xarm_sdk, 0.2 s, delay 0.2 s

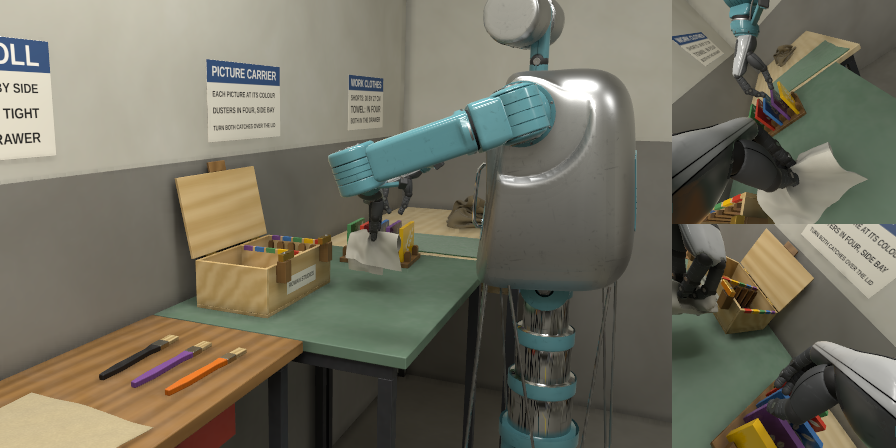R 459 -292 171, 7 2 -100, 94 34 7, 17, tips 15 31 125, 21 63 125, 4 62 126. L 431 -61 143, 1 0 -100, -31 95 -1, 1, tips 14 -36 126, 21 -51 126, 6 -51 126. Base. Camera -145 1436 465, 41 -89 -18, -91 -42 1
right.set_servo_cartesian([459.1, -292.5, 170.7, 176.0, 0.2, 109.6])
right.set_gripper_position(149)
right.move_thumb(15.2, 30.6, 124.6)
right.move_index(21.1, 62.5, 125.3)
right.move_middle(4.3, 62.5, 125.6)
left.set_servo_cartesian([430.6, -60.6, 143.1, -179.7, 0.4, -162.1])
left.set_gripper_position(5)
left.move_thumb(13.9, -35.7, 125.8)
left.move_index(21.5, -51.1, 125.9)
left.move_middle(6.1, -51.3, 125.7)
base.move(0.0, 0.0, 0.0)

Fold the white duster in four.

right.set_servo_cartesian([459.3, -292.2, 170.5, 176.0, 0.2, 109.7])
right.set_gripper_position(150)
right.move_thumb(15.4, 31.3, 123.9)
right.move_index(21.1, 62.7, 125.3)
right.move_middle(4.2, 62.6, 125.8)
left.set_servo_cartesian([436.1, -53.1, 151.4, -179.3, 0.0, -145.9])
left.set_gripper_position(0)
left.move_thumb(18.8, -73.0, 108.2)
left.move_index(18.7, -28.4, 114.7)
left.move_middle(4.7, -39.8, 119.9)
base.move(-0.2, 0.0, 0.0)
